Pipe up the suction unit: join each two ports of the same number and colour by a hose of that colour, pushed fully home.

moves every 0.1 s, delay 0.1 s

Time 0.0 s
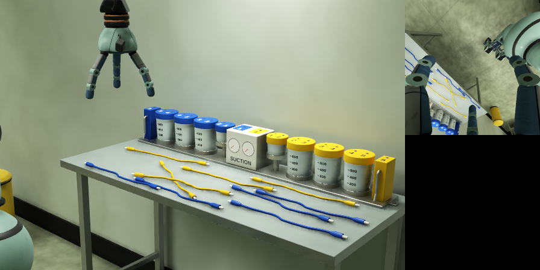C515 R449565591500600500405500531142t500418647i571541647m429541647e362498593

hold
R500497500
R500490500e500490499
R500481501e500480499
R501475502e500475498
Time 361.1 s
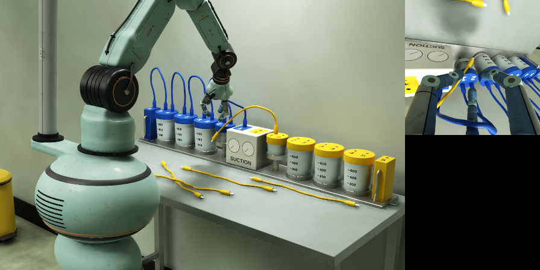C515 R512621751493589544451458577038t500473647i523513646m477513646e478503677

R498505497500500500500
hold
R500500500
hold
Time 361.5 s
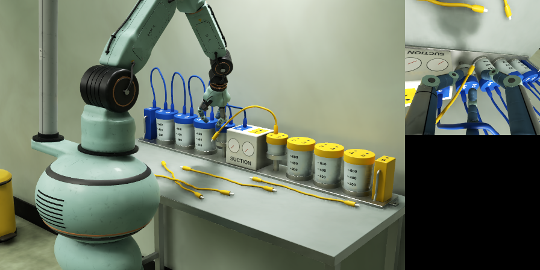C515 R511624750493589544451458576039t500473647i523513646m476514647e478503677

hold
Rt500489500i510506500m490506499
Rt500482500i516509500m481511499
Rm480511498
Rm484509498
hold
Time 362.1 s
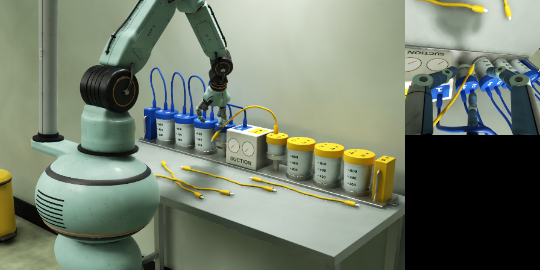C515 R511623750493589544451458576073t500456647i537521647m459524646e478503677

hold
Rm499500500
Rm502498501
Rm504497501
Rm505496501
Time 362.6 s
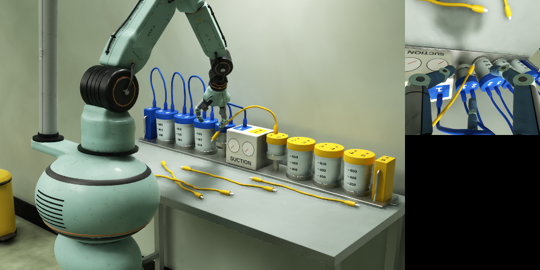C515 R511623750493589545451458576079t500455647i539522646m454526646e478503677

R501499500m505496501
R502495500m505497501
R504490499m505498501
R506485498m504498500
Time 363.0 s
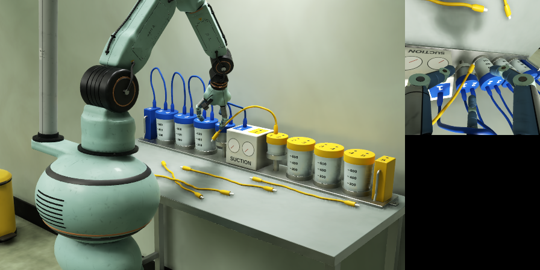C515 R512621750493589545451458576075t500455647i539522646m460523647e477502676

R506481495
R505477491m502499500
R502476486
R498478482m501500500
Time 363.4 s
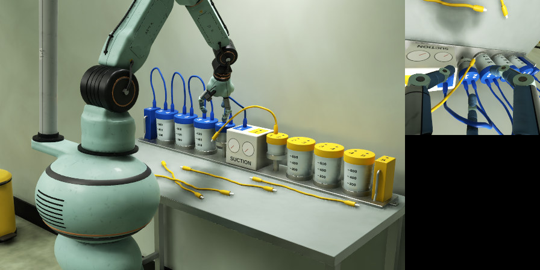C515 R514612746493589544451458577073t500455647i539522646m462521647e475498671

R494481479
R490484477m501501500
R489487479
R490489483
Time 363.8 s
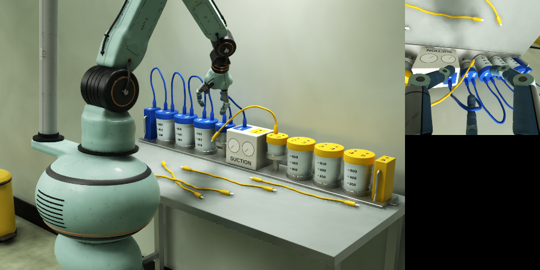C515 R511606738492590544452458577078t500455647i539522646m454521647e470492663

R492491488m509502499
Rm514503499
R495492494m517503499
Rm520503498
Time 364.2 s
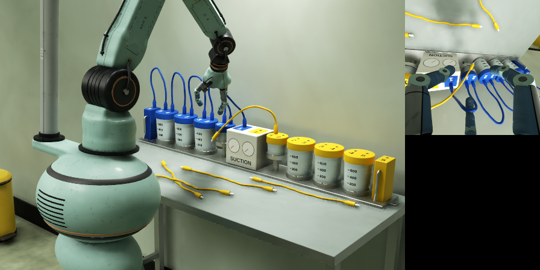C515 R510605736491590542452459578081t500455647i539522646m449522647e469491662

Rm522503498
Rm524502497
R496492495504500497500m525502496
Rm525501496
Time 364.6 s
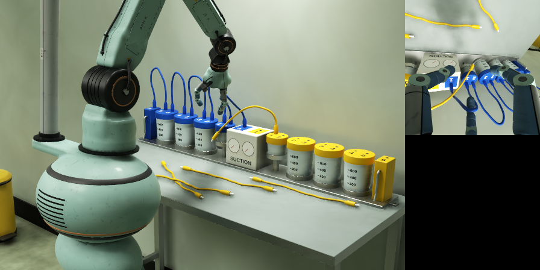C515 R510605736490591541453459578079t500455647i539522646m453523647e469491662

Rm525501496
R494485495t500512500i490494500m506503500
R494474495m501503500
R500467493t500513500i490494500m502503500
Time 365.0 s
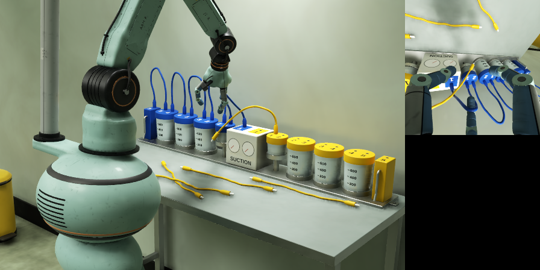C515 R510603736490591541453460579073t500463647i533519647m446523647e468490661

R512466489503499496500t500513500i489494500m502507500
R523468485503499496500t500508500i490494500m503509500
R531476484503500496500t500509497i488493496m521499500
R537480484503500495500t500503500i496498500m502508500
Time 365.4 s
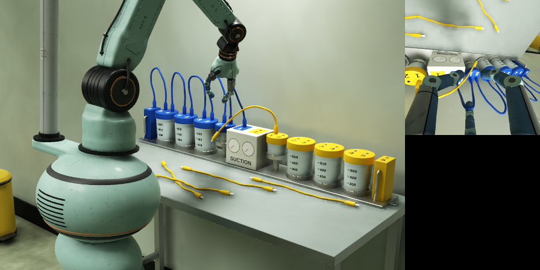C515 R519597733487593534453464580061t500475646i521512646m440530648e471492661

R540480482503501495500t500513495i486492493m518495501
R540480481504502495500t500525487i472484481m538478495
R543481481505502496500t500507497i491495496m509491500
R546479479506503496500t500512494i484491490m528476495
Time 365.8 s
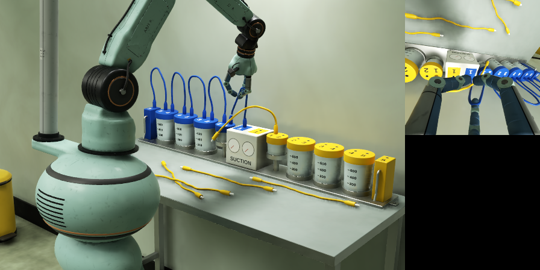C515 R534597729487596526450471582032t500492639i503503637m454538651e480497664

R547477476506503496500t500498502i501499502m502487499
R549476476507504496500t500513493i485490489m527468495
R499497492501500500500t500490505i511504507m486492498 B500500500
Rt500486505i516507508m492485500
